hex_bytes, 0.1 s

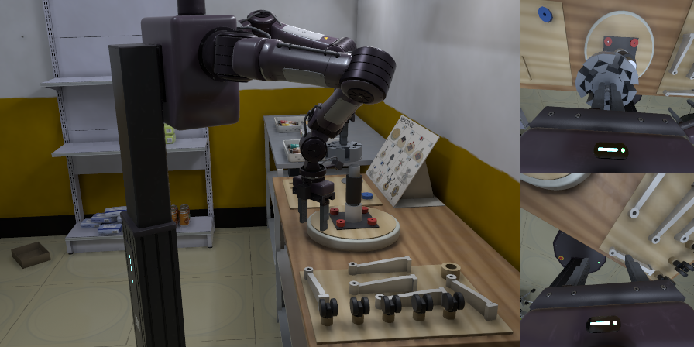R 127 534 1241, 1 100 0, 65 0 -76, 65. L 256 391 1560, -1 100 0, 2 0 -100, 9. Base. Camera 693, -1 30 95, 100 3 0

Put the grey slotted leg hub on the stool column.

7FF80680280080080068085D8A280A80B807800FFF800800800
